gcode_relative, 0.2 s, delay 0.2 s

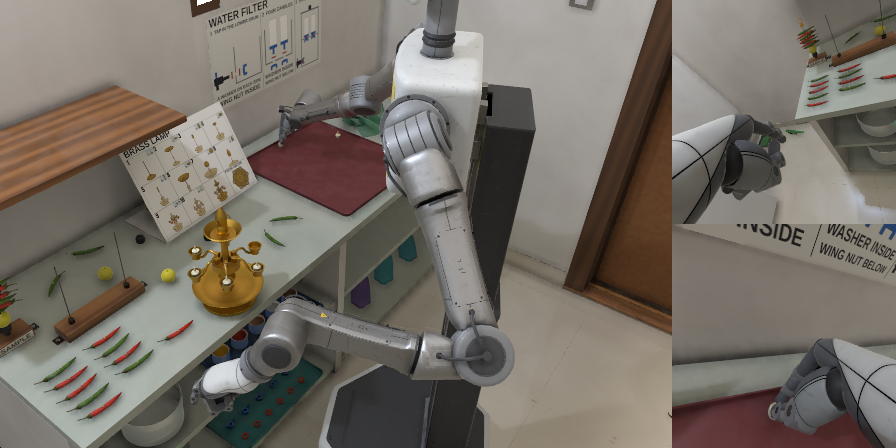R 602 -744 40, 27 14 -95, 44 -90 -1, 0, tips 17 44 134, 17 60 135, 7 48 72, -11 45 64. L 345 562 204, 0 0 -100, -99 -17 0, 0, tips 27 -85 102, 31 -119 131, 6 -43 70, -11 -41 64. Base. Camera 26 1246 1189, 14 -79 -60, -98 -20 2

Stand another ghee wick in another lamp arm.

T1 G91 G1 X-12.1 Y38.9 Z23.1 A0.3 B0.3 C2.2 S0.0
T2 G91 G1 X-0.3 Y-0.2 Z0.2
